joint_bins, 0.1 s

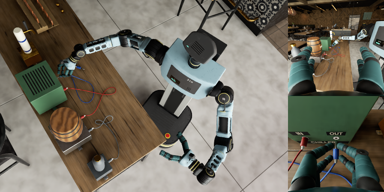R joints -26 52 35 75 73 -41 68, 411 -700 68, 67 -23 -70, -32 -95 0, 6, tips 19 -12 130, 19 10 128, -19 14 130, -19 -15 131. L joints 42 35 -11 90 -53 91 -147, 472 140 406, -15 -99 -7, -99 15 -2, 112, tips 19 66 131, 19 -66 131, -19 -66 131, -19 66 131. Torso joints 690. Base. Camera 879 77 1683, -38 -14 -91, -57 81 12

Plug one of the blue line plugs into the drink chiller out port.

131 129 126 125 128 128 127 0 128 137 122 128 116 118 128 116 118 128 139 118 128 128 128 128 128 128 128 255 128 128 128 128 128 128 128 128 128 128 128 128 128 128 128 128
